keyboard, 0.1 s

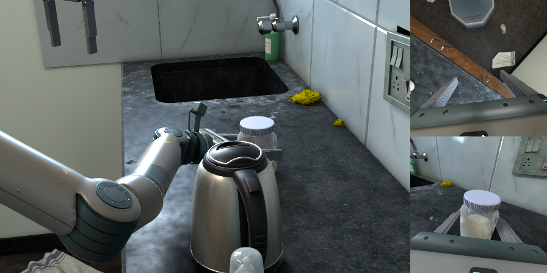R 115 562 1161, 80 28 52, 55 0 -84, 87. L -350 364 1390, 0 100 0, -80 0 60, 128. Camera 616, -2 41 91, 100 4 0

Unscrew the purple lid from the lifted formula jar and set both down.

R> a2 r9 w1 x10 L> d3 s2 e1
